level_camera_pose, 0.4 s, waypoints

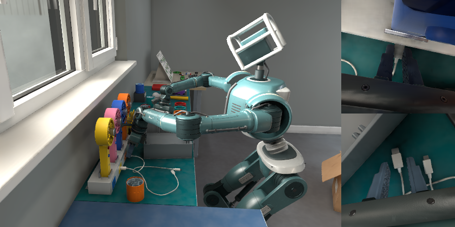R -52 604 1465, -18 94 -30, -87 -1 48, 28. L -177 598 1108, -34 94 2, 4 0 100, 15. Base. Camera 631, 1 34 94, 100 -2 0
R487651616482594470413499548028 L456649527466594502504500600015 B500500500

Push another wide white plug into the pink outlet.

R486654615483594471412499548028 L456649527467594502504500600000
